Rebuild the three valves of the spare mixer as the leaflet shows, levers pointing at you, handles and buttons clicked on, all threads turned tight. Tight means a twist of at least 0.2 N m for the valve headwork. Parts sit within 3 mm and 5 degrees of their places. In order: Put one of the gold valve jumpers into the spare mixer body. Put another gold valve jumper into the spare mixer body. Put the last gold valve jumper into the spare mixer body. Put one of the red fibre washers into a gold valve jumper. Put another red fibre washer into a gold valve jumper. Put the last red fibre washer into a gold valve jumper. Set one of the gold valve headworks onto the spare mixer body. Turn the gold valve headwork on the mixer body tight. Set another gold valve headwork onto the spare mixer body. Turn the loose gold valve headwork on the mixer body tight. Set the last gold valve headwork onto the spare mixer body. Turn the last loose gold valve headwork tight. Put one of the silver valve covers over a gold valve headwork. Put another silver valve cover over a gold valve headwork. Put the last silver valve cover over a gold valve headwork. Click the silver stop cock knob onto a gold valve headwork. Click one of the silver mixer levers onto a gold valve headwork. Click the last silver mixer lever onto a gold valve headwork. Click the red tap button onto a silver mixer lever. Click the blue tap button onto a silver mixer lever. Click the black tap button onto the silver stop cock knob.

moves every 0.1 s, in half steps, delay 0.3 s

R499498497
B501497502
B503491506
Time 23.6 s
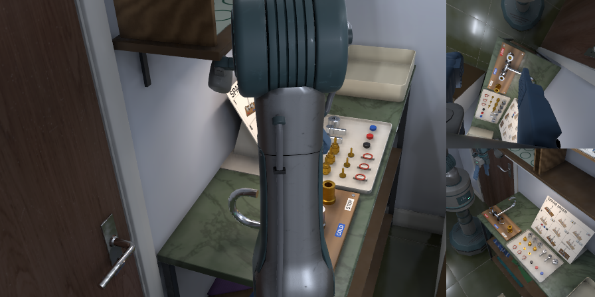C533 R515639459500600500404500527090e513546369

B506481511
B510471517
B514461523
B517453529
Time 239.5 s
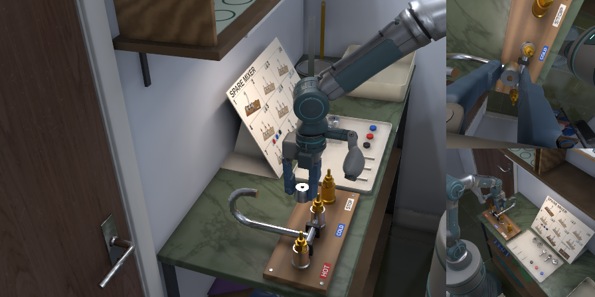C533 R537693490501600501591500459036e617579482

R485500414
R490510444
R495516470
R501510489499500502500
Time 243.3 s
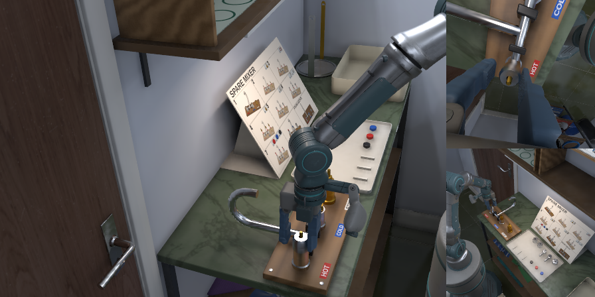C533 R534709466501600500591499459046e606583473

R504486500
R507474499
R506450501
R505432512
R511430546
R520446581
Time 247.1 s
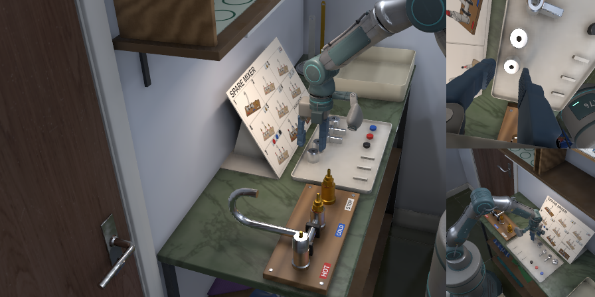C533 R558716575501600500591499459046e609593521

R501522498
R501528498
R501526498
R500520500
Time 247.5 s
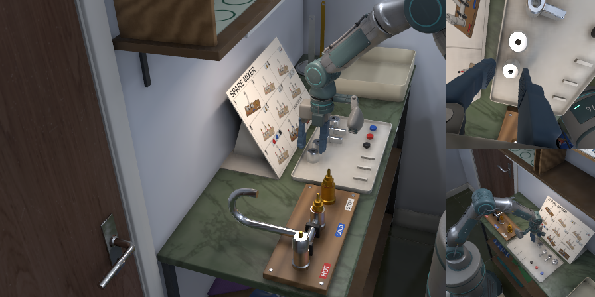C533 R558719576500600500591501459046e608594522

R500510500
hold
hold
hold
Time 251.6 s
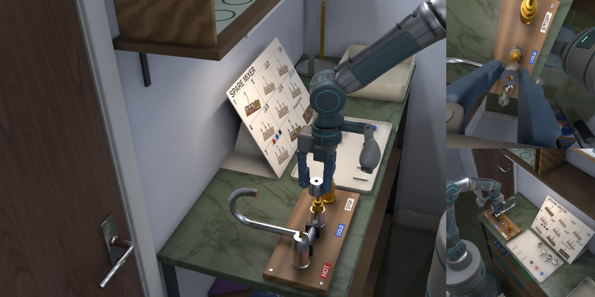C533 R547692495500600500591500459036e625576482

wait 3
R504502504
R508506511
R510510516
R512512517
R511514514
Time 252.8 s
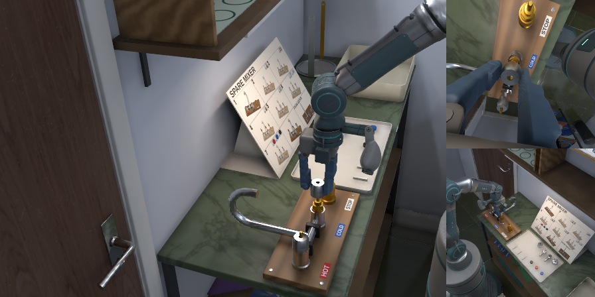C533 R548696498500600500591500459036e624577483

R503528499
R504528500
R504526500
R502524501
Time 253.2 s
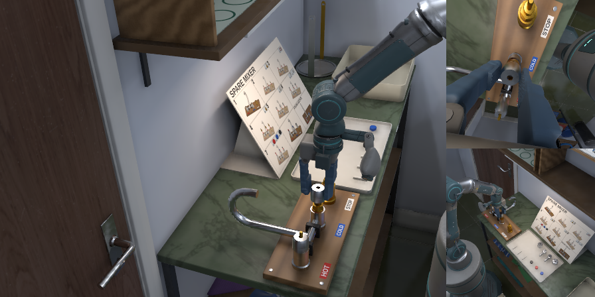C533 R548700499500600500591500459036e621577484

R503520499
R503512499
R503502499
hold
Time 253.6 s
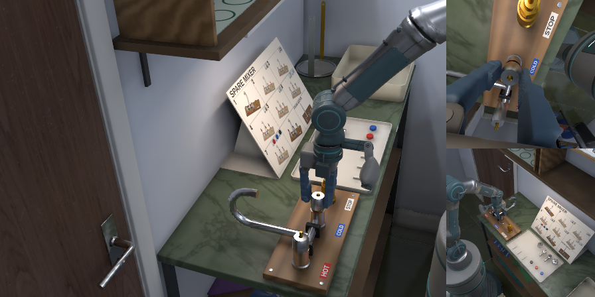C533 R549706499500600500591500459036e618579484

hold
R503498499500500500510
hold
hold
hold
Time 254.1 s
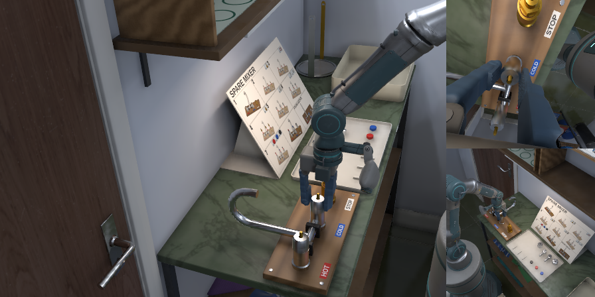C533 R548708499500600500591500459036e616579485

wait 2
R504488500
R505474498
R504448500
R504426506
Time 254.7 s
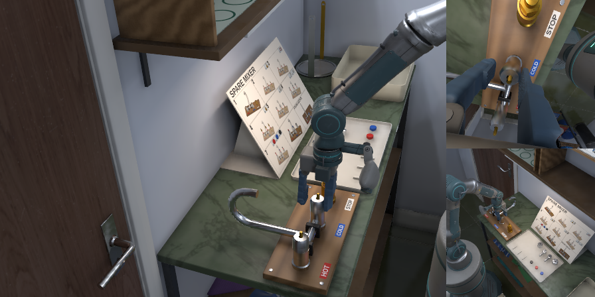C533 R548708499500600500591500459046e616579485

R508414533
R512422562
R517458591
R520500608
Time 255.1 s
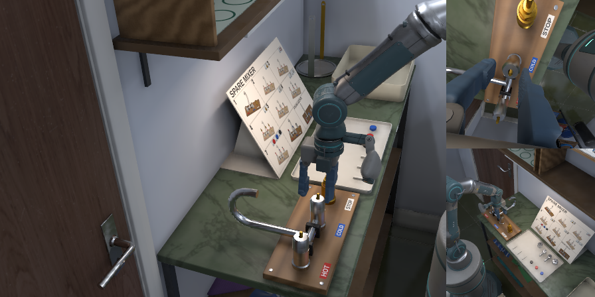C533 R549700499500600500591500459046e622577484

R522530618
R522538618
R522538616
R522540616
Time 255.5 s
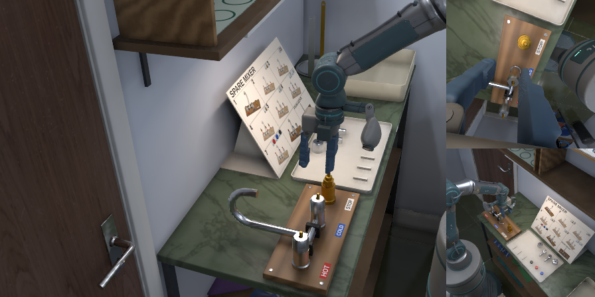C533 R552690515499600499591500459046e627576487

R523540619
R522540618
R522540618
R522542616
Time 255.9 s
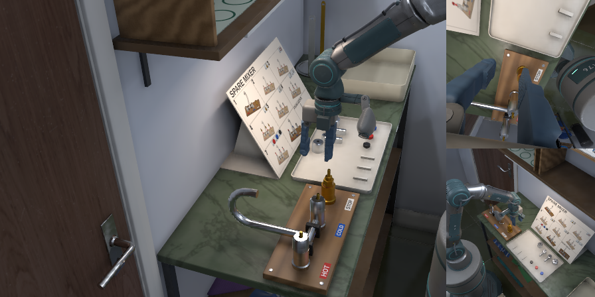C533 R555698538500600499591500459046e621579497

R522542616
R522540614
R519536601
R517530587
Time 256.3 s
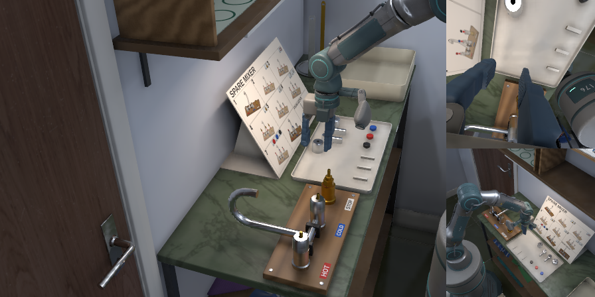C533 R559706562500600499591500459046e615585510

R513520560
R508512538
R504506515
hold
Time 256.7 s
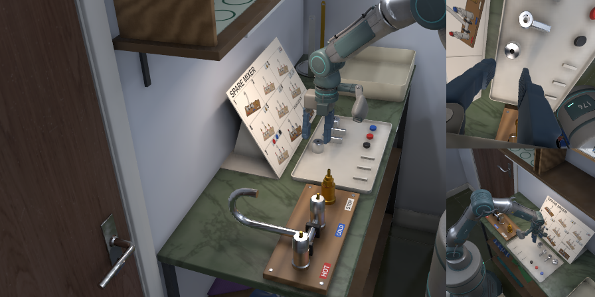C533 R562713582500600499591500459046e612593524

hold
R501498498
hold
hold
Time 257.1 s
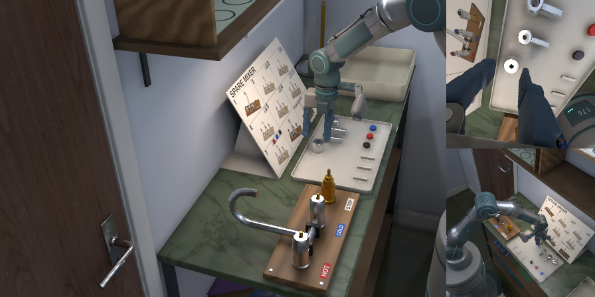C533 R563715587500600500591500459046e611595527

hold
hold
R501498498
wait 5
R503504504
R504512509
R505518507
R504518502
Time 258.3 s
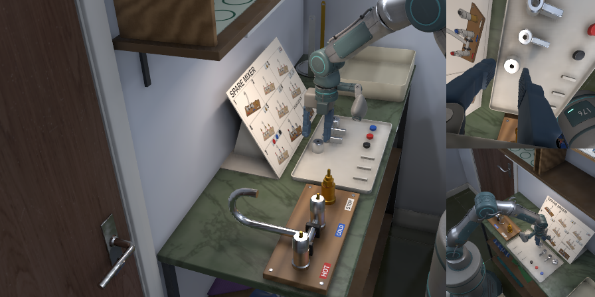C533 R563715587500600500591500459046e611595527

R501522498
R501528498
R498528499
R498520499
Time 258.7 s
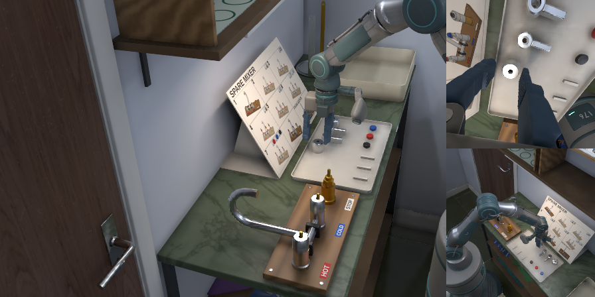C533 R564719588500600500591500459046e610597529

R500510500
R501502498
hold
hold
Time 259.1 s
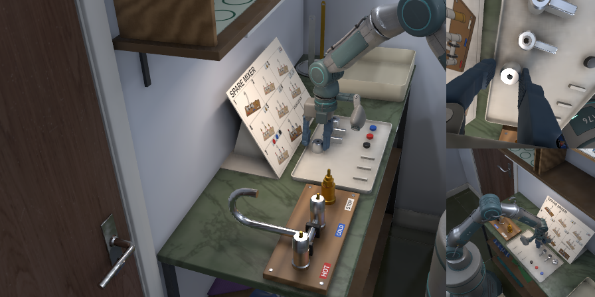C533 R563725589500600500591500459046e608599531

R503498499500502500460
R503498499500502500460
R501498498500500500460
R501498498500498500460
R501496498500500500490
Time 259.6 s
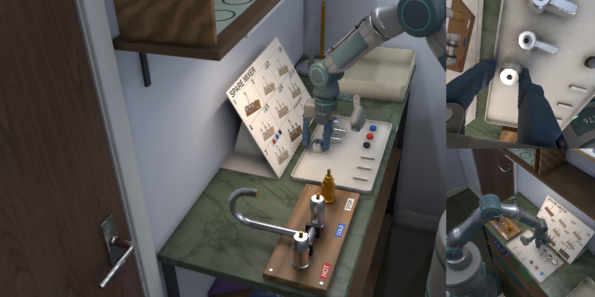C533 R563725588500600500591500459046e608599531

R503496499500500500490
R501496498500500500490
R501498498
hold
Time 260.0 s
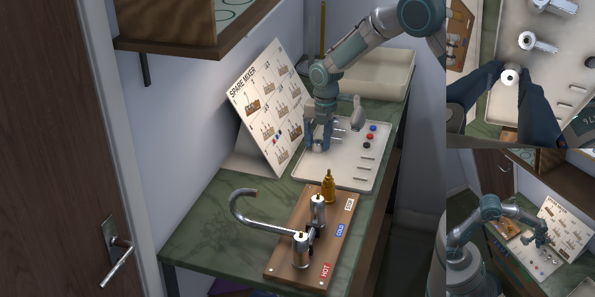C533 R563725588500600500591500459036e608599531

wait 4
R502488496
R500478491
R499464470
R497456447
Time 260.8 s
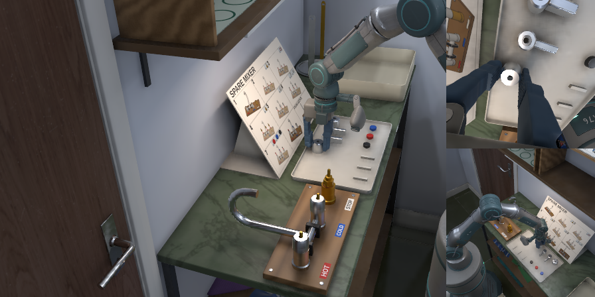C533 R563725588500600500591500459036e608599531

R495448421
R492446404
R491444393
R492446391
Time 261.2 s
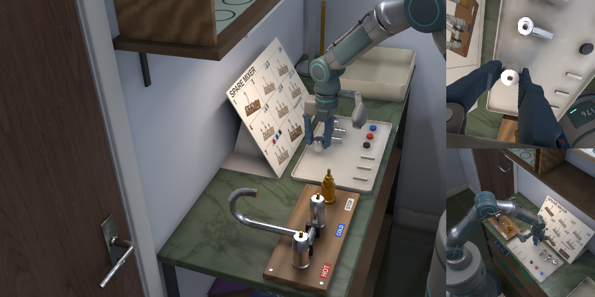C533 R563718581500600500591500459036e610595526

R492446391
R492448391
R492446391
R494446392
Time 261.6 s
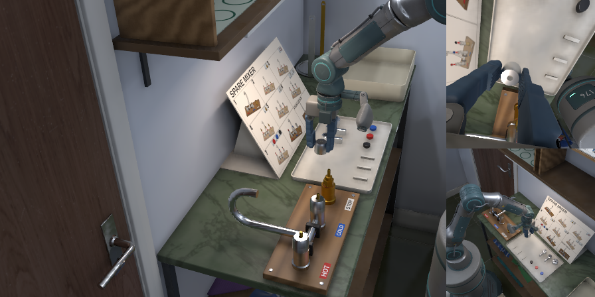C533 R561708561500600501591500459036e615586511

R493448394
R492452395
R492462404
R495474420
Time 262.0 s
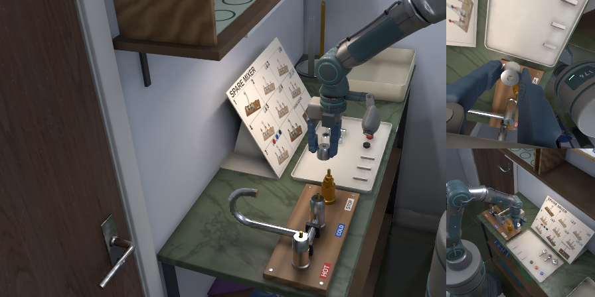C533 R559698539500600501591500459036e622579497

R497492447
R499506470
hold
R502502496
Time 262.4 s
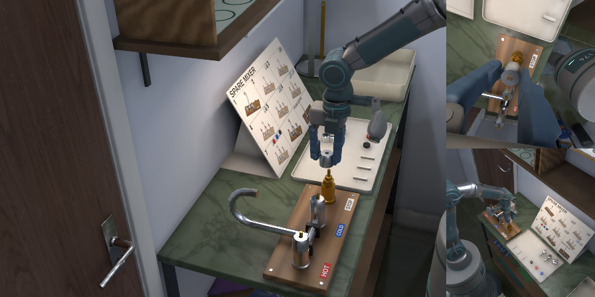C533 R557691521500600501591500459036e629576488

R503498499
hold
hold
hold
hold
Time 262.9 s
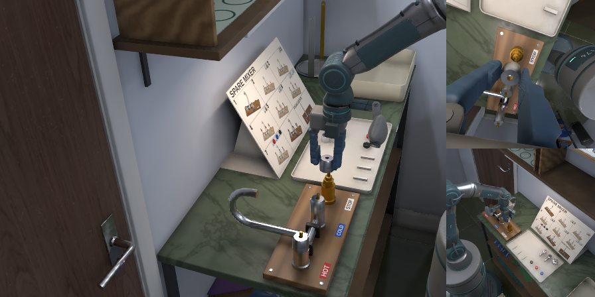C533 R557693519500600500591500459036e629576487

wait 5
R506502505
R510506512
R514510516
R514510516
R511514514
R509516509
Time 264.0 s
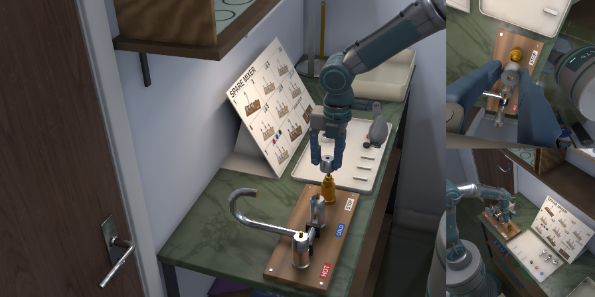C533 R558694520500600500591500459036e629576488

R505520503
R504522500
R502526501
R502528501
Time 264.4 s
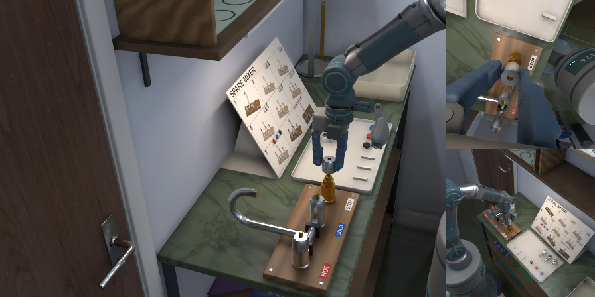C533 R560697523500600500591500459036e628576489

R503528499
R504526497
R503524499
R503520499
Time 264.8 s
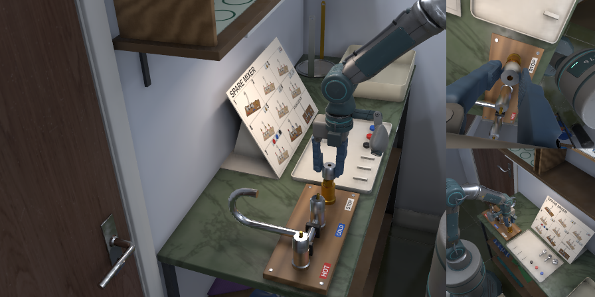C533 R560702523500600500591500459036e624577491

R503512499
hold
R503500499
hold
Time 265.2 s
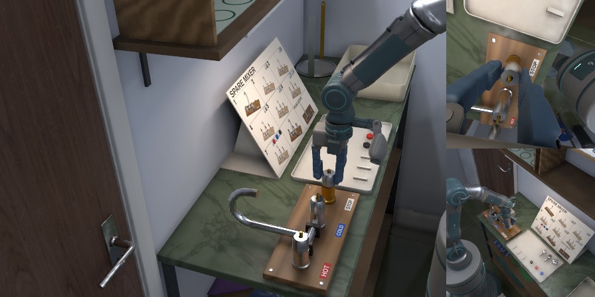C533 R560708523500600500591500459036e621578492

hold
R503498499500500500511
hold
hold
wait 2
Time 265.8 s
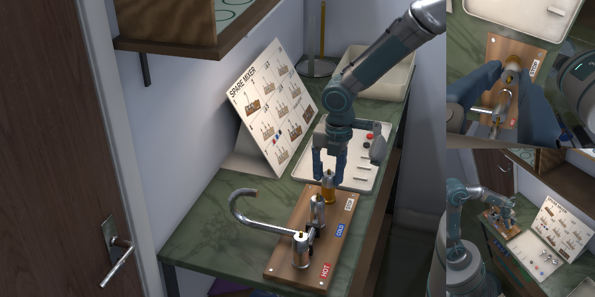C533 R560708523500600500591500459036e621579492

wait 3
R504488500
R504476500
R506456505
R509444518
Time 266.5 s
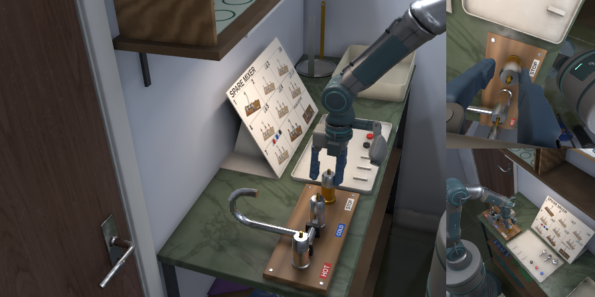C533 R560708523500600500591500459047e621579492

R516454553
R523476588
R525502611
R528514614
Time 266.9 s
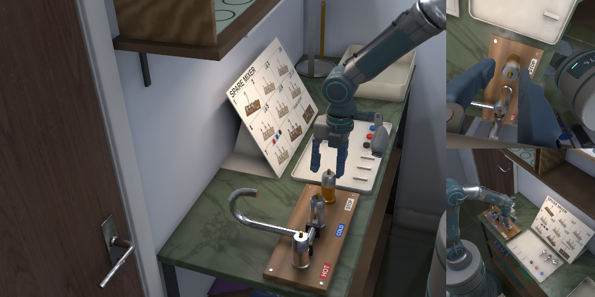C533 R560701525500600500591500459047e625577491

R529520613
R529520613
R529520613
R529522613
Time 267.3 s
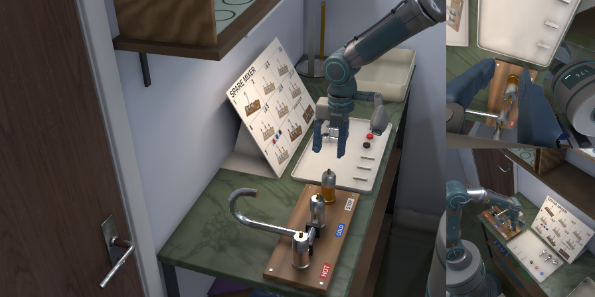C533 R565700544500600499591499459047e624579498

R529522613
R528522614
R528520614
R527520612
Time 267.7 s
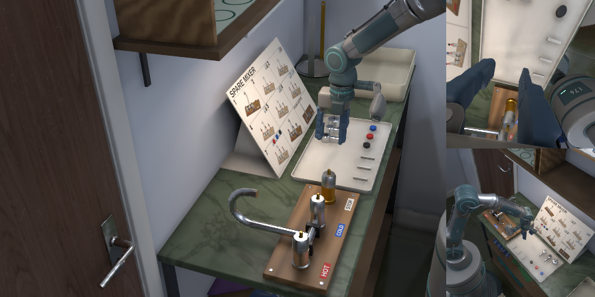C533 R570704566500600499591499459047e621583511

R527520612
R527522612
R527522612
R527522607
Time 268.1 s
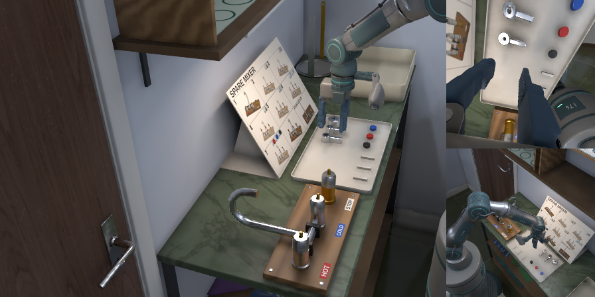C533 R575708589500600499591499459047e619590525

R522522594
R518520576
R511518550
R505514530
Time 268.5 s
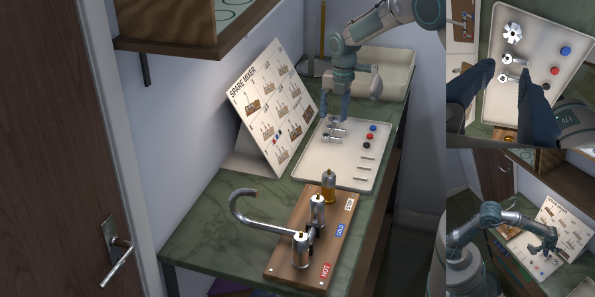C533 R580713612500600499591499459047e618601539

R504508511
hold
R501498498502500501500
hold
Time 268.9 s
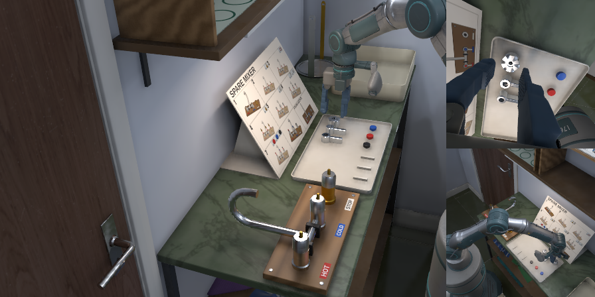C533 R583717623500600499591499459047e618608547

R499498497
hold
hold
hold
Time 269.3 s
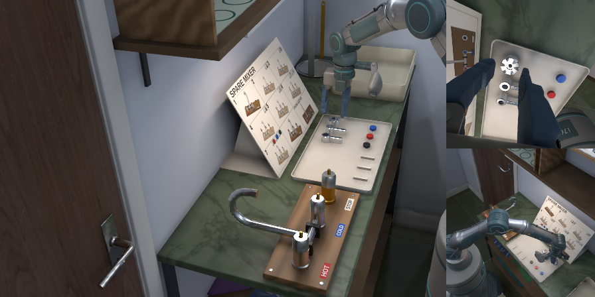C533 R583717624500600500591500459047e618608548

hold
hold
hold
R499496497
R497496496
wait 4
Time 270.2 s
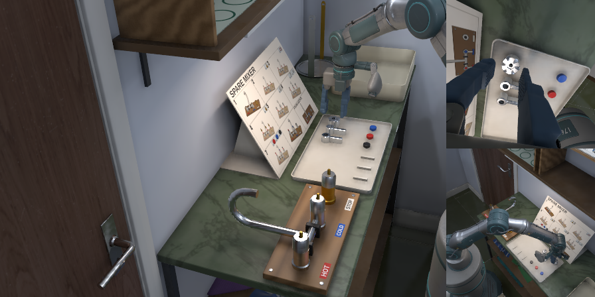C533 R583717624500600500591500459047e618608547

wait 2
R503506504
R505516507
R504526506
R502528501
R498530499
R496530498
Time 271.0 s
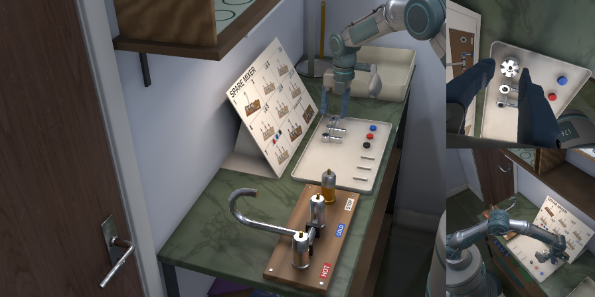C533 R583720625500600500591500459047e618609549

R496520498
hold
hold
R502496496
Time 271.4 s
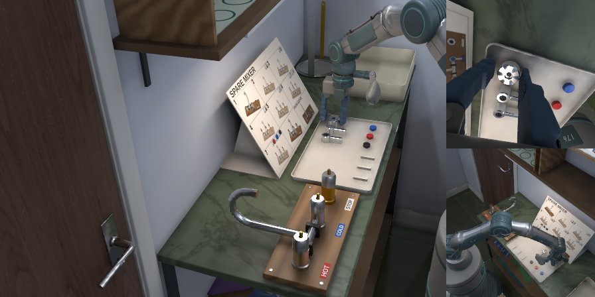C533 R583726625500600500591500459047e617613551

hold
R501496498500500500460
R501496498500500500460
R501498498500500500460
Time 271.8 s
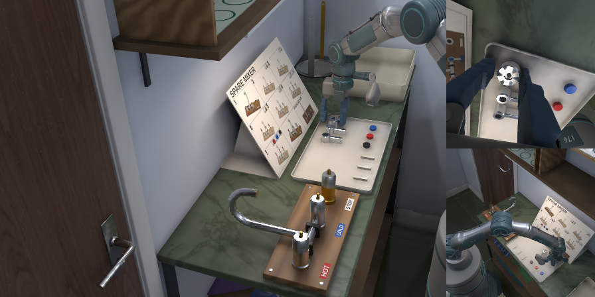C533 R583726625500600500591500459047e617613551

R501498498502500501490
R499498497502500501490
R499498497500500500490
hold
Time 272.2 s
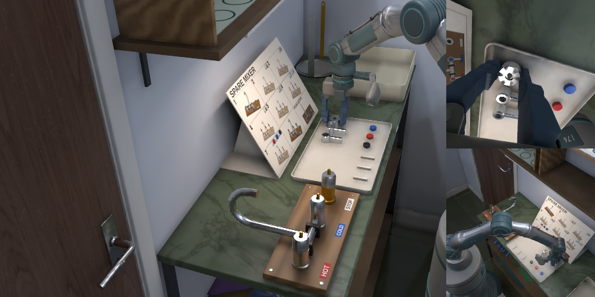C533 R583726625500600500591500459039e617613551

hold
hold
R501498498
hold
